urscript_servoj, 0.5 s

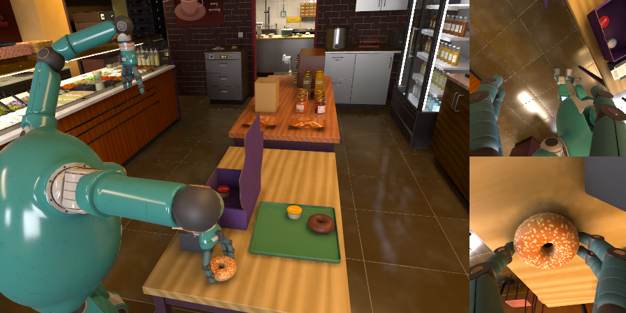R joints 78 90 -95 135 62 -71 46, 320 -364 22, 11 -22 -97, 91 41 1, 89, tips 0 -56 146, 12 51 147, -12 50 147. L joints -19 146 56 77 137 -106 120, 395 283 466, 0 0 -100, 0 -100 0, 126, tips 0 75 145, 12 -74 147, -12 -74 147. Torso joints 474. Base. Camera -91 -983 751, 56 71 -43, 77 -63 -4
servoj([1.3542, 1.5791, -1.6497, 2.3623, 1.0823, -1.2360, 0.8054]) # right
rq_move(75) # right
set_thumb([0.000, -0.056, 0.146]) # right
set_index([0.012, 0.051, 0.147]) # right
set_middle([-0.012, 0.050, 0.147]) # right
servoj([-0.3304, 2.5536, 0.9758, 1.3439, 2.3920, -1.8503, 2.0956]) # left
rq_move(0) # left
set_thumb([0.000, 0.075, 0.145]) # left
set_index([0.012, -0.074, 0.147]) # left
set_middle([-0.012, -0.074, 0.147]) # left
set_torso([0.474])
set_base([0.000, 0.000, 0.0000])

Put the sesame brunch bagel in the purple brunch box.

servoj([1.4461, 1.6868, -1.5753, 2.3994, 1.2854, -1.2685, 0.6726]) # right
rq_move(112) # right
set_thumb([0.000, -0.046, 0.146]) # right
set_index([0.012, 0.041, 0.147]) # right
set_middle([-0.012, 0.043, 0.147]) # right
